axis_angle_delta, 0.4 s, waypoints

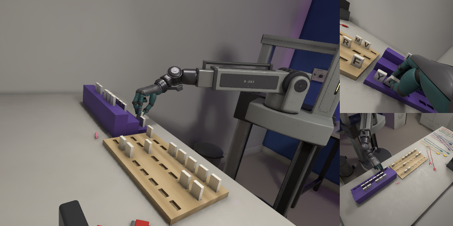R 525 -451 885, 36 2 -93, 86 -39 32, 5, tips 15 37 121, 24 56 122, 7 57 123, -8 29 64, -17 31 56. Base. Camera 1192 92 1200, -81 -49 -33, -56 81 17

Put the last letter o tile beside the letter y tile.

position: 0.0 -0.1 -0.4; rotation: 0.24 0.95 0.21 4.0; gripper: 0.0; thumb: 0.2 1.7 -0.7; index: -0.2 -0.9 -0.3; middle: -0.1 -0.7 -0.3; ring: 0.0 0.0 -0.1; little: 0.1 0.0 0.1
base: 0.0 0.0 0.0
